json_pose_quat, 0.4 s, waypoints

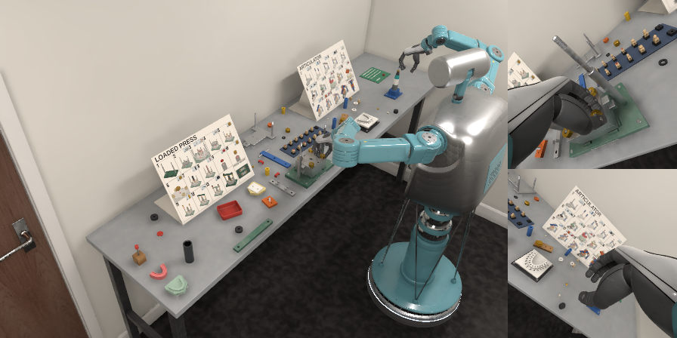R 432 -351 297, 0 0 -100, 100 0 0, 29, tips 15 25 124, 23 69 125, 7 69 125. L 490 243 87, 0 0 -100, -98 -20 -1, 11, tips 23 -34 124, 25 -60 125, 5 -60 125. Base. Camera -367 1674 1388, 51 -57 -64, -75 -66 0
{"right": {"position": [0.432, -0.351, 0.297], "rotation": [0.000, 0.706, 0.708, 0.001], "gripper": 0.029, "thumb": [0.015, 0.025, 0.124], "index": [0.023, 0.069, 0.125], "middle": [0.007, 0.069, 0.125]}, "left": {"position": [0.490, 0.243, 0.087], "rotation": [0.003, -0.776, 0.630, -0.001], "gripper": 0.011, "thumb": [0.023, -0.034, 0.124], "index": [0.025, -0.060, 0.125], "middle": [0.005, -0.060, 0.125]}, "base": [0.000, 0.000, 0.000]}

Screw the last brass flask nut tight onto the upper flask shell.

{"right": {"position": [0.431, -0.350, 0.296], "rotation": [0.002, 0.707, 0.708, -0.001], "index": [0.024, 0.068, 0.125]}, "left": {"position": [0.491, 0.246, 0.089], "rotation": [0.003, -0.725, 0.689, -0.001], "gripper": 0.000, "thumb": [0.010, -0.054, 0.116], "index": [0.022, -0.049, 0.121], "middle": [0.006, -0.049, 0.120]}}
